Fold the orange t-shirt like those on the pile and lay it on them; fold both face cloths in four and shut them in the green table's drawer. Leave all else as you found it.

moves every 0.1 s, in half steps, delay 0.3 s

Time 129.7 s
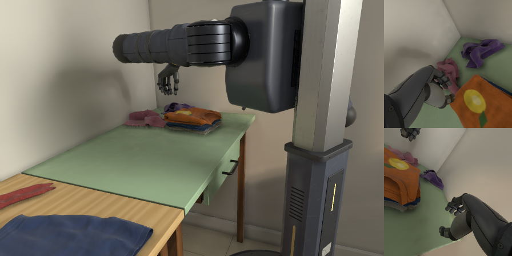C518 R557575573480594528445466576045t515517624i521577625m504577625r487577622l472579609e643573504 L478556567505600494567492427025t515473625i521433625m504433625r487433621l473431609e451504482

R486488502 L485510496503530500500
R483486502 L487510498503528500500
R483486502 L484512498503528502500
R485486504 L484512498503530502500
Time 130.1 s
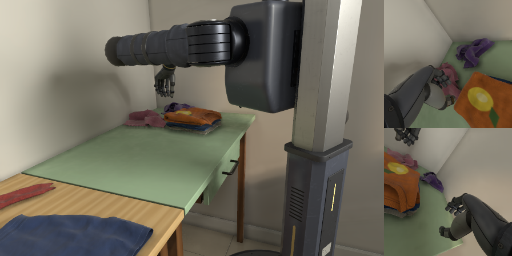C518 R553572574480594528445466576045t515517624i521577625m504577625r487577622l472579609e638574509 L474559567503600496549495413030t515476625i521430625m504430625r487430622l473428609e446505476

R485486504 L485512496504530501500
R485488504 L485510496504528501500
R483488502 L485510496502528501500
R483486502 L484510498502528501500
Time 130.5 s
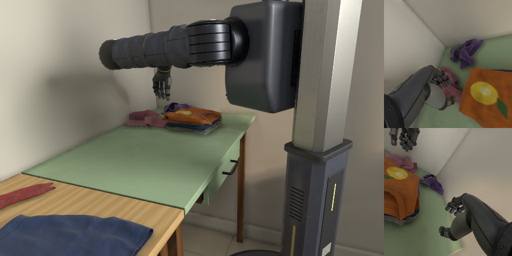C518 R549569575480594528445466576045t515517624i521577625m504577625r487577622l472579609e634576513 L471561566501600497529497404030t515476625i521430625m504430625r487430622l473428609e443507471

R485486504 L486514499504528501500e492506484
R482486504498498499500 L487522498503528500500e494508488
R483486502497494498500 L490532497500530500500e497514490
R483486502495494496500 L491538498500530500500
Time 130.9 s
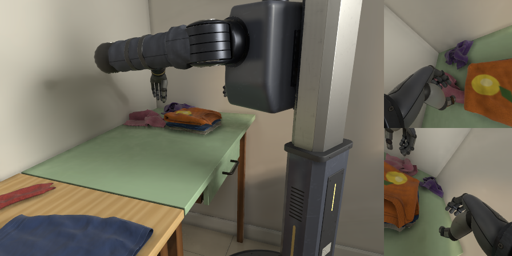C518 R546566575480594528445466576045t515517624i521577625m504577625r487577622l472579609e629576516 L467563566500600499507499400030t515476625i521430625m504430625r487430622l473428609e441509467

R482486504495494496500 L492536501500528500500
R480486503495494496500 L493536500500528500500
R482486501495494496500 L493536500500528500500
R483484502495494496500 L491538498500528500500
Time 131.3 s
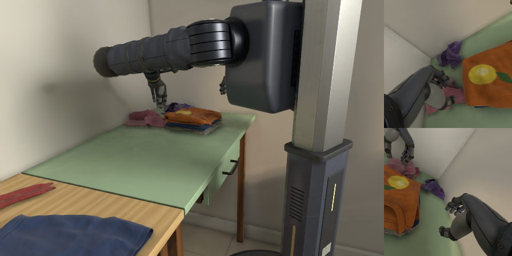C518 R542563576481595525442469575045t515517624i521577625m504577625r487577622l472579609e624576522 L465571566500600500485500401030t515476625i521430625m504430625r487430622l473428609e440512465

R483486502495496496500 L491534498500526500500
R489492502498498499500 L496520499500518500500
R496496499500498500500 L500506500
hold
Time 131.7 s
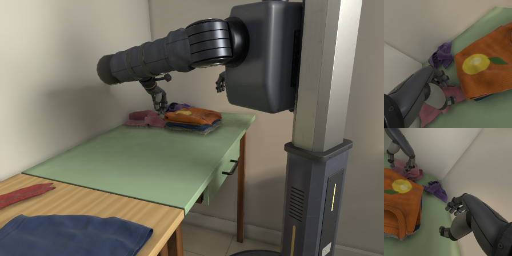C518 R538560577483596520438473573045t515517624i521577625m504577625r487577622l472579609e618575529 L463579565500600500465500406030t515476625i521430625m504430625r487430622l473428609e442518466

hold
L499508502t500503500i500497500m500497500r500497500l500497500
L499518502t500504500
L500524503m500497500
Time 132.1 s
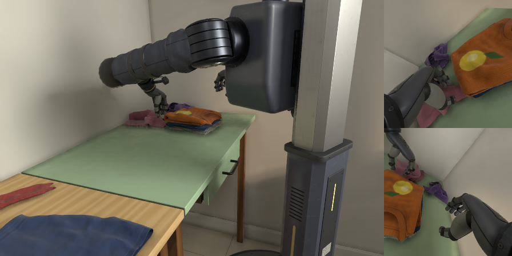C518 R537559576483597520437474573045t515517624i521577625m504577625r487577622l472579609e616574531 L463580565500600500460500408030t515476625i521430625m504430625r487430622l473428609e443521467

L500524503
L502522501
L502522501
L502520501e504504505
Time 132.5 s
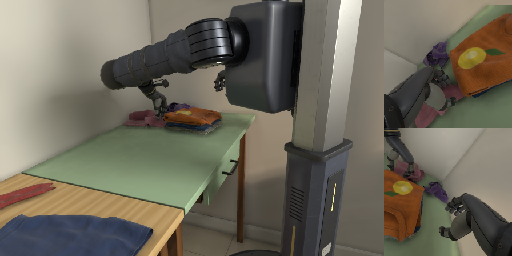C518 R537559576483597520437474573045t515517624i521577625m504577625r487577622l472579609e616574531 L463584566500600500460500408037t515479625i521428625m504427625r487427622l473425609e443522467

L502518501
L499516502
L500518500
L500518500
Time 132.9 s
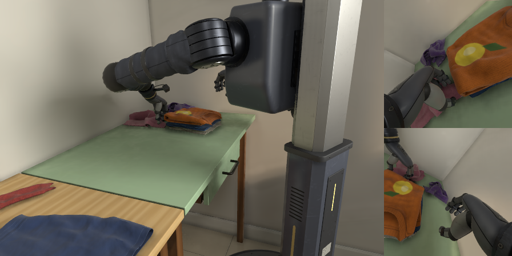C518 R537559576483597520437474573045t515517624i521577625m504577625r487577622l472579609e616574531 L463589566500600500460500408037t515479625i521428625m504427625r487427622l473425609e444524468

L501516498r501499500
L500512497
R500502500 L500512497
hold
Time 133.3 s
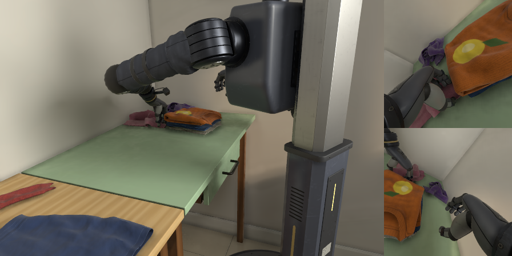C518 R537559576483597520437474573045t515517624i521577625m504577625r487577622l472579609e616574531 L463592567500600500460500408037t515479625i521428625m504428625r487427621l473425609e445526469

L500510497
Lt500495500i500504500m500503501r500503501l500503500
Lt500494500i500505500m500504501r500504501l500504500
Ll500504500
Lt500495500i500505500m500504500r500505500l500505500
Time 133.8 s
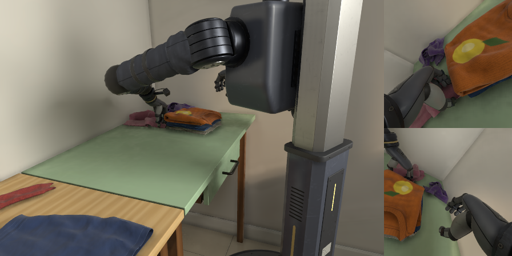C518 R537559576483596520437474573045t515517624i521577625m504577625r487577622l472579609e616574531 L463592567500600501460501408037t515479625i521428625m504428625r488427621l473425609e445527468

Lt500495500i500505500m500505500r500505500l500505500
Lt500495500i500505500r500505500l500505500
Lt500495500i500505500m500504501r500505500l500505500
Lt500495500i500505500m500504501r500505500l500505500
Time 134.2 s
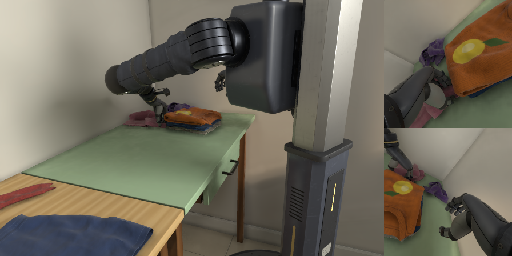C518 R537559576483596520437474573045t515517624i521577625m504577625r487577622l472579609e616574531 L463592567500600501460501408026t515473625i521433625m504432625r487431622l473430609e446527468

Lt500495500i500505500r500505500l500505500
Lt500495500i500505500m499504501r500505500l500506500
Lt500495500i500505500m499504501r500505500l500506500
Lt500494500i500505500m500504501r500505500l500506500
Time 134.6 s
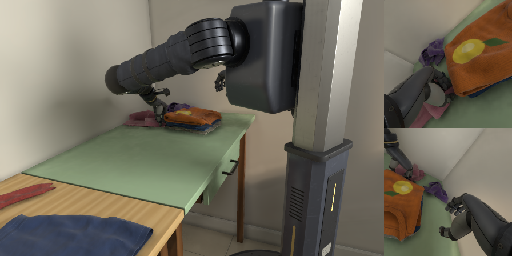C518 R537559576483596520437474573045t515517624i521577625m504577625r487577622l472579609e616574531 L464592567500600501460501409014t515468625i521439625m505438625r487437621l473436609e446527469

Lt500494500i500506500m500505501r500505500l500506500
Lt500492499i500507499m500505500r500505500l500506500
Lt500495499i500508499m500500499r500505500l500506500
Lt501487496i500508498m500503499r500507500
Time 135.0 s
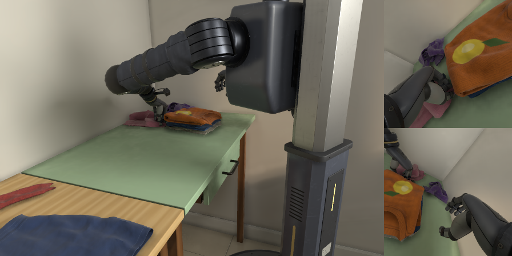C518 R537559576483596520437474573045t515517624i521577625m504577625r487577622l472579609e616574531 L464592567500600501460501409005t515464625i521444626m504443625r487443621l472443610e446526469

Lt503470487i498516493m501508496
Lt505456477i497523489m501512495
Lt506453472i498526486m501513494
Lt507454473
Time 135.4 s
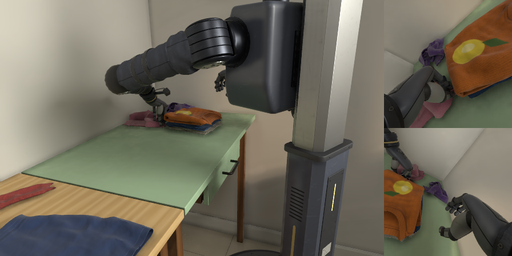C518 R537559576483596520437474573045t515517624i521577625m504577625r487577622l472579609e616574531 L463592567500600501460501408004t515464626i521447627m504445625r487448622l472450610e446526469

hold
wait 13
L495498494
L490486493
L488478493
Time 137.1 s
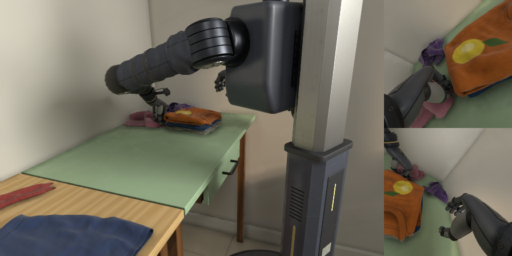C518 R537559576483596520437474573045t515517624i521577625m504577625r487577622l472579609e616574531 L463592567500600501460501409001t515462625i521446626m504446625r487451622l472451610e446526469

L490470493
L492468494
L490470493
L488474486
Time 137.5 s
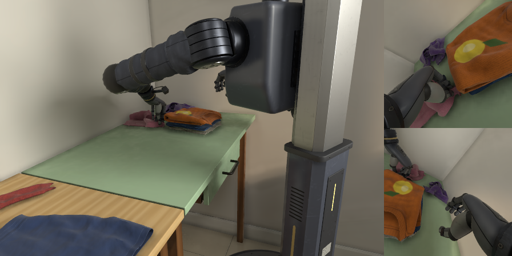C518 R537559576483597520437474573045t515517624i521577625m504577625r487577622l472579609e616574531 L462590566500600500460500408001t515462625i521446626m504445626r487452622l472451610e444525467

L484476481
L483476480
L483478480e486480479
L483478480e487484480
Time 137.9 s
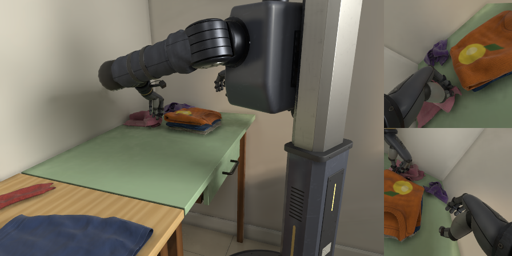C518 R537559576483597520437474573045t515517624i521577625m504577625r487577622l472579609e616574531 L460583564500600500460500408001t515462625i521446626m504445626r487453622l472451610e442522465

L483478480e488488479
L484478478
L484478478
L485484476500498500500
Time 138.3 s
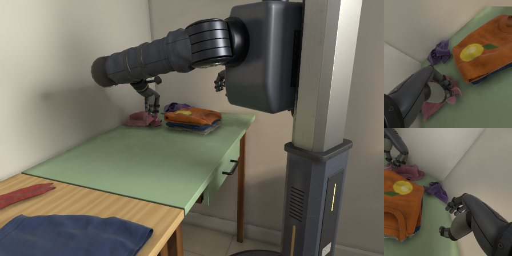C518 R537559576483597520437474573045t515517624i521577625m504577625r487577622l472579609e616574531 L456578559500600500460500408001t515462625i521446626m504445626r487453622l472451610e439519460

L483488472500494500500
L484490471500494500500
L483490470500494500500
L483492470500494500500
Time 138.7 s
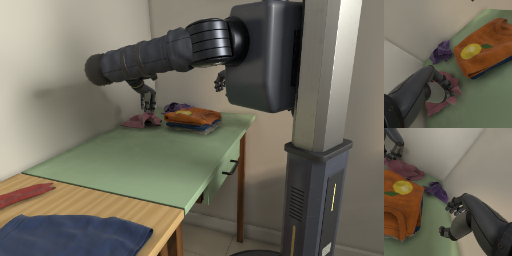C518 R537559576483597520437474573045t515517624i521577625m504577625r487577622l472579609e616574531 L452574554500600500460500408001t515462625i521446626m504445626r487453622l472451610e436517454

L484492471500494500500i498527487
L485492469
L486492472500496500500
L490496483t506454473
